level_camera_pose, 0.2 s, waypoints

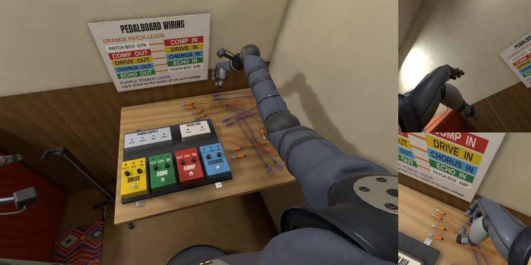R 72 488 696, -36 93 -9, -26 0 97, 16, tips 17 25 106, 17 68 108, 6 43 74, -10 40 66, -21 39 59. L -448 312 243, -34 50 80, 20 87 -46, 96, tips 15 12 123, 21 -106 124, 4 -106 125, -13 -107 122, -28 -104 102. Base. Head -23 51. Camera 659, 0 77 63, 100 0 0
R518622424464593491474500597016t500500500i500500500m500500500r500500500l500500500 L388578311466550580520587454096t500500500i500500500m500500500r500500500l500500500 B500500500 E500500

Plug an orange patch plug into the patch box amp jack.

R524622419465592484458500591017t499498500i500499500
